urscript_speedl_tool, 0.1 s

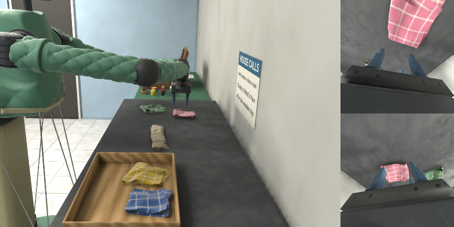R 68 460 1730, -1 97 24, -100 -2 1, 64. L 73 462 1813, -1 97 -25, 100 0 -2, 64. Base. Camera 1431, 1 29 96, 100 -2 0

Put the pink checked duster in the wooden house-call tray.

speedl(in_tool([-0.100, -0.019, 0.077, 0.00, 0.00, 0.00]), a=5) # right
rq_move(106) # right
speedl(in_tool([0.127, 0.021, 0.015, 0.00, 0.02, 0.05]), a=5) # left
rq_move(106) # left
set_base([0.000, 0.000, 0.00])
